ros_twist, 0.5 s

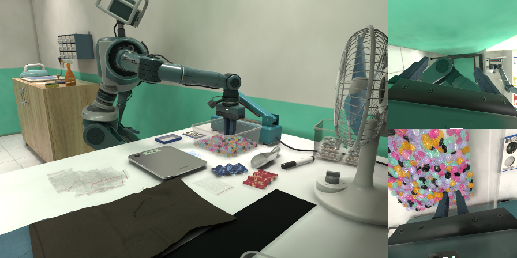R 436 -508 775, 0 1 -100, -50 86 0, 18. L 78 344 512, 80 -57 -18, -8 -41 91, 110. Base. Camera 86 -1528 1103, 19 94 -27, 98 -20 -1

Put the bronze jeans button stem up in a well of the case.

right_twist: {linear: {x: -0.001, y: 0.000, z: -0.013}, angular: {x: 0.00, y: 0.00, z: 0.00}}
right_gripper: {position: 0.018}
left_twist: {linear: {x: 0.000, y: 0.000, z: 0.000}, angular: {x: 0.00, y: 0.00, z: 0.00}}
left_gripper: {position: 0.110}
cmd_vel: {linear: {x: 0.000, y: 0.000}, angular: {z: 0.000}}
